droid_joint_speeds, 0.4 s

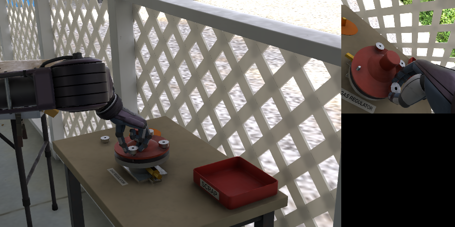R joints 120 67 -132 127 51 -71 95, 456 -281 90, 0 0 -100, 90 -43 0, 18, tips 13 23 104, 21 53 105, 6 55 105, -8 35 48, -18 34 44. Torso joints 626. Base. Camera -300 -1114 613, 68 64 -36, 67 -74 -3

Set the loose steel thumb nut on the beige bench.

[0.04, 0.02, 0.04, 0.01, 0.06, -0.04, -0.05, 0.95, 0.000, 0.000, 0.000, 0.000, 0.000, 0.000, 0.000, 0.000, 0.000, 0.000, 0.000, 0.000, -0.001, 0.002, -0.002, -0.001, 0.000, 0.000, 0.000]
